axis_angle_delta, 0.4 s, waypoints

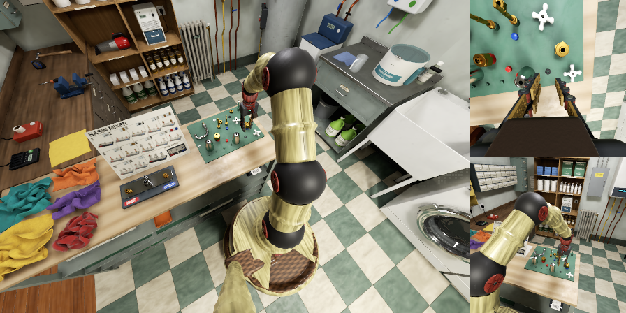R 610 -148 116, -1 0 -100, 0 -100 0, 34. Base. Camera 41 165 860, 46 -19 -87, -38 -93 0

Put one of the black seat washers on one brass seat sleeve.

position: 0.0 0.0 -8.8
base: 0.0 0.0 0.0
